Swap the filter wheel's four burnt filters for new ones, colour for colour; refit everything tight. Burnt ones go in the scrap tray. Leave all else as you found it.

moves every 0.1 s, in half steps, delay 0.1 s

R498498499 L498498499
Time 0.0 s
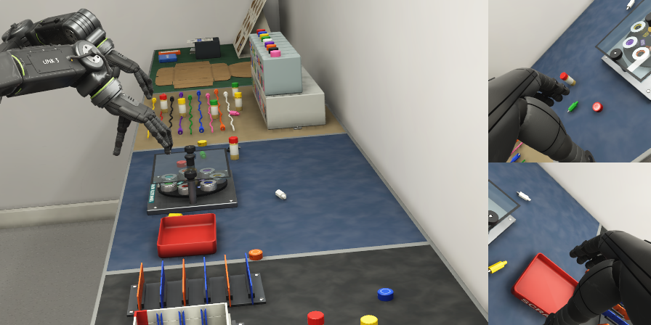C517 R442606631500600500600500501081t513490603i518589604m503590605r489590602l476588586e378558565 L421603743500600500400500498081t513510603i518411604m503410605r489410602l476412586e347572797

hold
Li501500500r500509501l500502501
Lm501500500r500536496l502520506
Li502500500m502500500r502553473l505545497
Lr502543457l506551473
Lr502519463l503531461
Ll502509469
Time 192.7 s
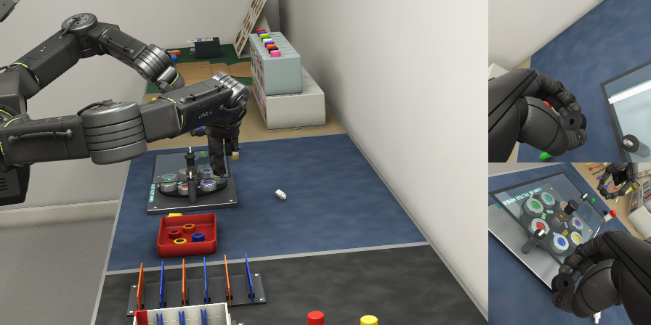C517 R476625655500600500476500597019t513524604i520556605m505555605r492534548l482534543e439581572 L462623724500600500409500458019t513476604i521445605m505444605r492466548l482465543e391568774

R425500558502424501500e533506566 L470516451502460501500e540444426
R440500546501440503500 L484514474502478501500i498509498r500499499e525472456
R455500535501456503500i498491497r500501499 Le512488479
R474500521500476500500
R487500508500490500500
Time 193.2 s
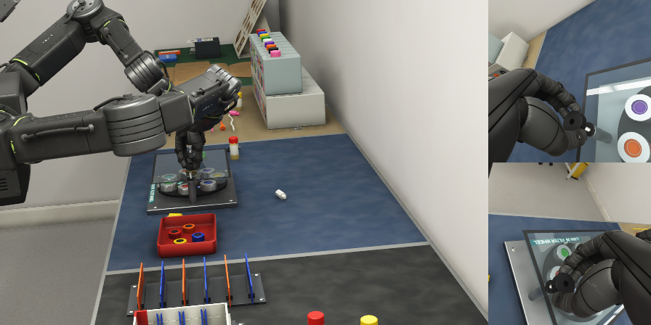C517 R462625665500600500432500574019t513524604i520556605m504555604r491535547l482535543e446582584 L458626716500600500422500437019t513476604i520445606m505444605r491464547l482465543e399555760

hold
hold
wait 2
R498502499 L496502499
R499506497 L495504497e502490489
R498508499 L497508498e502486487
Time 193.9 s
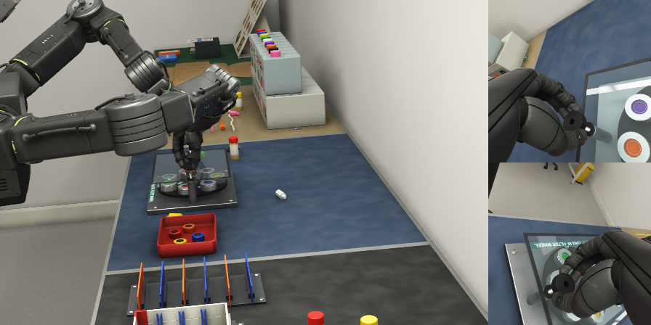C517 R461625666500600500431500572019t513524604i520556605m504555604r491535547l482535542e446582585 L458626716499600500422500437019t513476604i520445606m505444605r491464547l482465543e399555760

R498508499t500516495m501494498r500501500 L497508498e502486487
R498508499 L498508499e501488488
R497508501 L498506499e501488488
R497506501 L497508501e502488487
R497506501 L497506501e501488488
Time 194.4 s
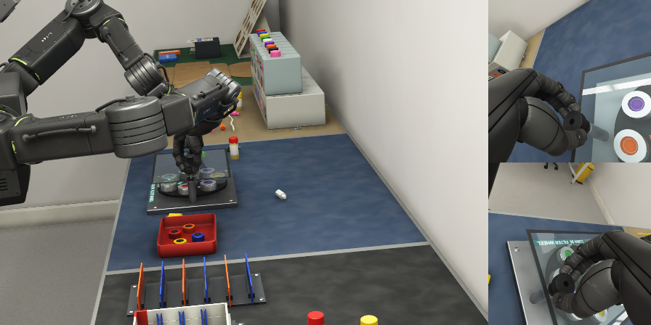C517 R461628666500600500431500572019t512524604i520556605m506556605r492536547l482535542e446583585 L458628715499600500422500437019t513476604i520445606m505444605r491464547l482465543e399552757

R498504499 L497504501e501492491
hold
hold
hold
R497500501 L499500502
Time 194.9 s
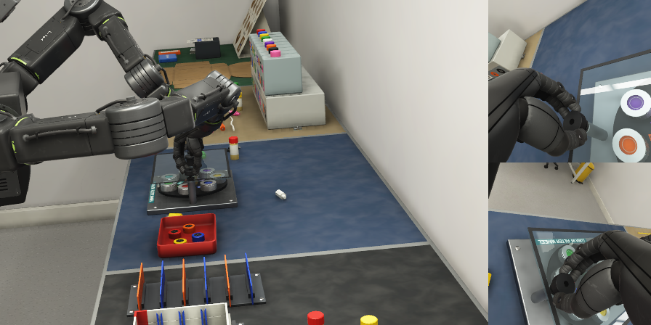C517 R461629666500600500431500572019t511524604i520556605m506556605r492536547l482535542e446583585 L458629716499600500422500437019t513475604i520445606m505443605r491464547l482465543e399550755

R497502501500504500500 L501502503500504500500t501485496i499509497r500499500
R496502502500526500500 L501502503500526500500
R497502501500554500500 L499502502498554499500
R497500501500584500500t503516495m499493497e473480448 L497500501498584499500e458542576
R499500502500600500500t504510497i499494498m499495498 L497500501498602499500t501482494i498506498e451564590
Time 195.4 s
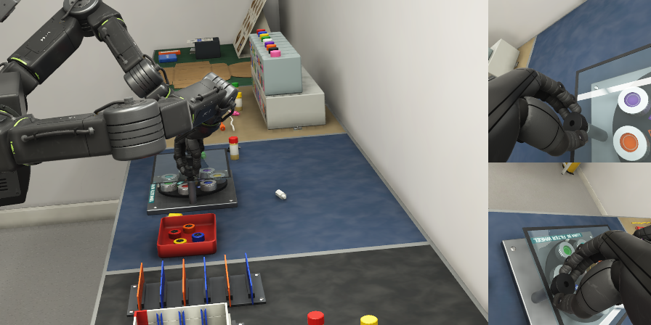C517 R461629666500600500442500582019t510524604i520555605m506556605r492536547l482535542e445583582 L458629716499600500414500449019t513477604i521447605m505445605r492464547l482465543e397552759

R499500502500610500500t504512496m499494498 L499500502500610500500e449572586
R500500500501612498500t503514496i499493498m500494498 L499500502500612500500
R498500499501612498500t502517495i499492498m500494498 L499500502498614499500
R497498501503606499500t502516495 L501500503497606498500
R499494502503574499500i499491498 L502496501498574496500t500484495i499508497
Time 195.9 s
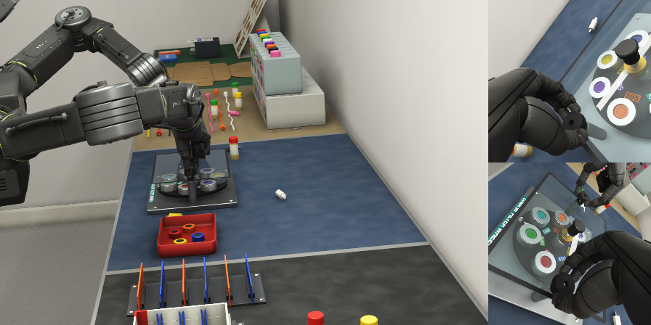C517 R461629666500600499522501598019t512524604i520556605m505555604r492536547l482535542e438572573 L457629716498600501405498530018t514476604i520446605m505444605r492464547l482465543e387564776

R499492502 L502492501e496508507
R500492500 L501492498e500498500
L501492498t497484495i499508498m500506498e501496498
Le504500498
hold
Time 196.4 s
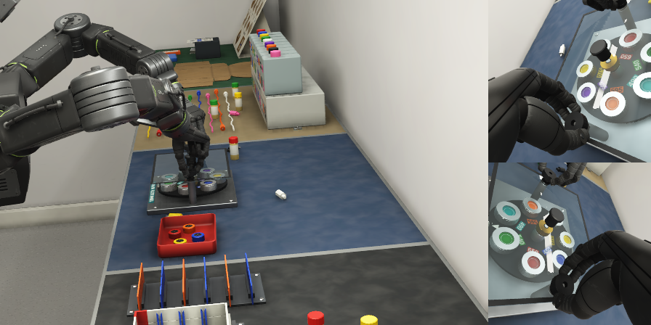C517 R461629666500600500552500586019t512524604i520555605m505555605r492536547l482535542e436568574 L458629716500600501419500559018t515477604i520446605m505445605r492464547l482465543e385568778

hold
R498498499 L498498499
hold
hold
R497498501
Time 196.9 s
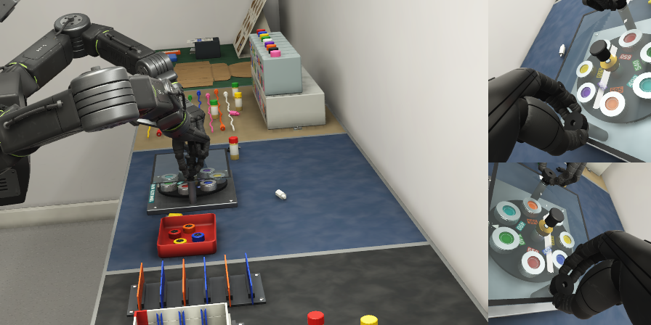C517 R461629666500600500552500586019t512524604i520555605m505555605r492536547l482535542e437568573 L458629716500600500419500559018t514477604i521447605m505445605r492464547l482465543e385568778

R498498499 L498498499
hold
hold
hold
Rt504516495 L498498499
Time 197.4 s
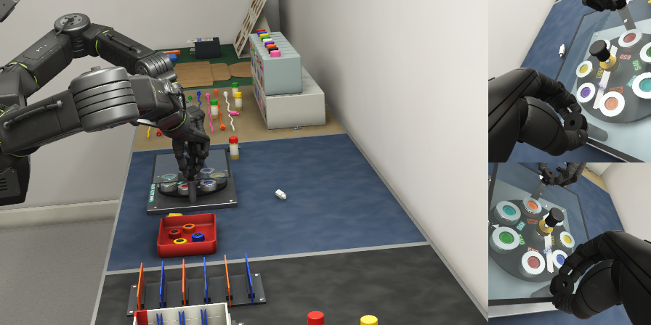C517 R461629666500600500552500586019t512524604i520555605m505555605r492536547l482535542e437568573 L457629716500600500419500559018t513477604i521447605m505445605r492464547l482465543e385568778

hold
hold
hold
R497496501500502500500t502513496i499493498m500495498 L500496500500502500500t498486496i499505499m500505498
R497494501500504500500t501505499i500497499m500498499 L502492501500504500500t499495499i499502500m500502500
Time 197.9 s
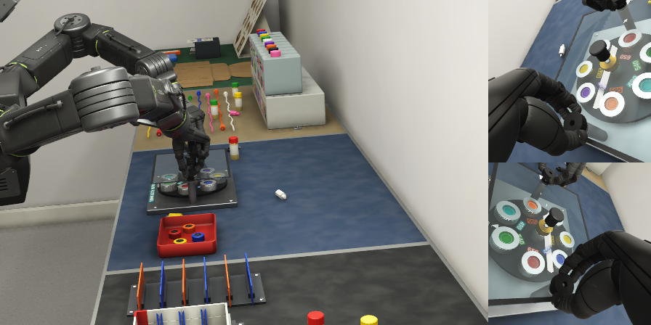C517 R461629666500600500552500586019t513523604i520555605m505555604r492536547l482535542e437568573 L457629716500600500419500559018t513477604i521447605m505445605r492464547l482465543e385568778

Rt500499500i500501500m500501500 L502492501500504500500t500501500i500499500m500499500
R499494502500504500500t500499500i500501500m500501500 L500494500500504500500t500501500m500499500
R497496501500504500500t500499500i500502500m500502500 L500496500500504500500t499501500i500499500m500498500
R499498497t500498500i500502500m500502500 L497500498t499501500i500498500m500497500
R502506487500498500500t501495500i500505500m500505500r500500501l500500501 L485506497500498500500t500504500i500494500m500495500r500500501l500500501
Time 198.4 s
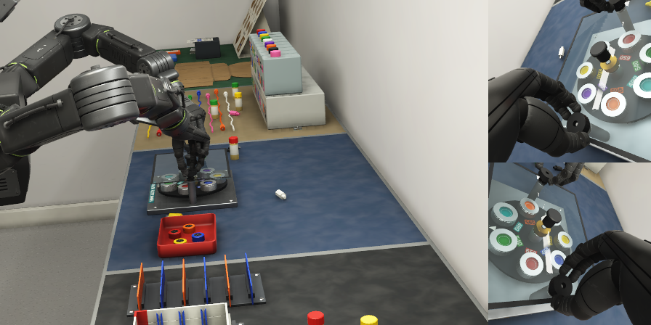C517 R461628666500600500554500584023t512521604i520557605m505557605r492536547l482535542e437567574 L458628716500600500421500561023t513480605i521445605m505443605r492464547l482465543e385568778

R506512473500494500500t500494500i500505500m500505500r500499504l500499503 L473510494500494500500t500506499i500493500m500494500r500502503l500501503
R507510468t500496500i500504500m500504500r500499503 L467508492i499494500r500503504l500501502
R506504470r500499505l501498504 L467504492t500502500r500501504l501502504
R500500471i499498500r500500503l500499502 L469500499r500500503l500500503
R492498473m500501501r500500503 L471500507m500503499r500500503
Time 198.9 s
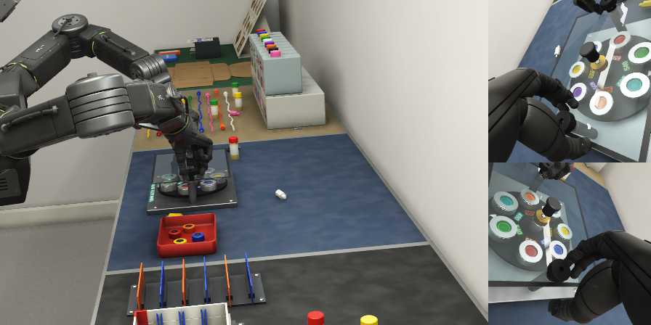C517 R463630661500600500552500585037t512516604i521567606m505563605r492535551l482534546e435570569 L453630715500600500419500559038t513485604i520437605m505433606r492466551l482466546e382568780

R481498475i499494499l500500501 L474500516m500505499l500500501
R473498482i500492499r500500502 L480500523m499508498r500500502l500500501
R468498493i501491499l500500501 L488498528m499511498
R466498504i501493499r500499501l500500501 L499498533m497513498r500500501l500500501e486504507
R467500514l500500501 L509500537m497514498e492502504
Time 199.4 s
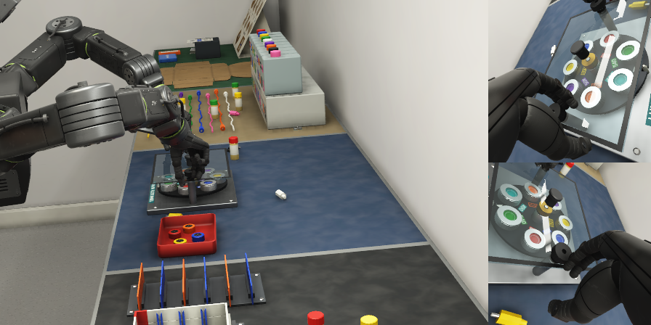C517 R460630656500600501553499585036t512515604i518563605m505564606r492535555l482533548e431571564 L449630717500600500420500560040t513485605i520436605m508429606r492466555l481466549e378570782

R472502520i501500500r500499501l501500501 L519500540m495513497l501501501
R476502525499498502500i501502501m501501500 L528502538m493512497
R480504530i501504501l501500501 L535502538m491512497
R491508535m502505501e513488523 L544504535m491509498
R501508534 L540506512m497500501
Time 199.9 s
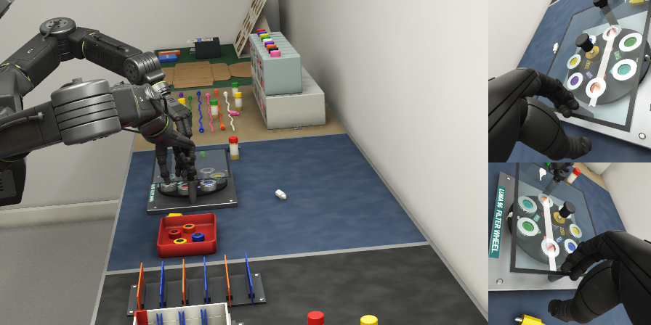C517 R453629658501600501552499585032t512515604i520561605m504558604r492534556l482533549e432570566 L450629722501600500421500561030t513485605i520440605m506444602r492466555l482467550e376571783

R509508526m502513503 L533504491i500491501m500494502
R518506520m501515504 L526504479i500488502m502492503
R525504512m500513502 L517502471i501485502m502493502
R525500505 L507502464i502483502
R522498496m499499500 L495498465i502490500
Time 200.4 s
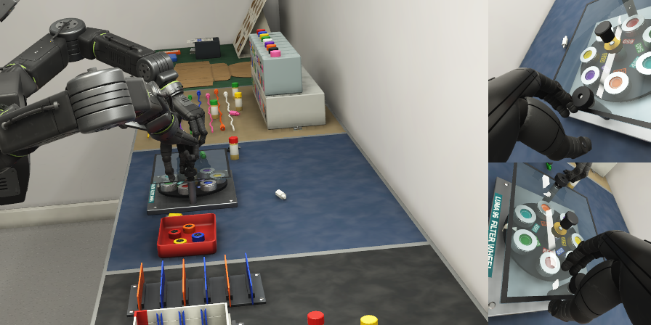C517 R456630665500600500552500586038t512515604i520563605m507568606r492534556l482533550e436568572 L457630723500600500419500559034t513485605i518438605m505438605r492466555l482467550e381570781

R521496490m499495499 L486496471i502499500
R521498487m499494499 L480498477i500505500
R523498484 L480500479i500507500e502486494
R517500478 L476500482
R511500473 L475498488
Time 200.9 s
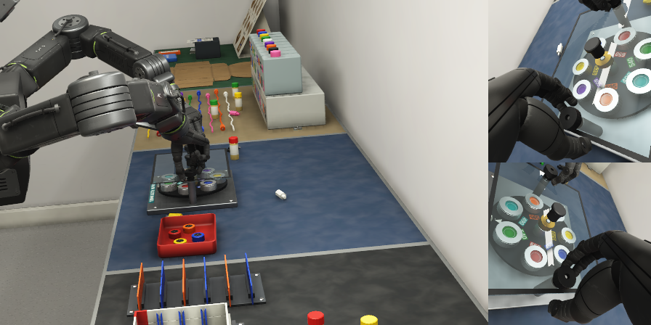C517 R461630663500600500552500586037t512515604i521566605m505565605r492534556l482533550e436569571 L455630716500600500419500559038t513485605i520434606m505435606r492466555l482467550e383568779

R499498473i499497500 L471498497m501503499
R489498473i499495500 L471498507m501504499
R481498478i499493499 L474498516m500506499
R473498482i500491499e485496483 L480498523m499508498
R468498493i501490499e491494492 L490500529m498510498
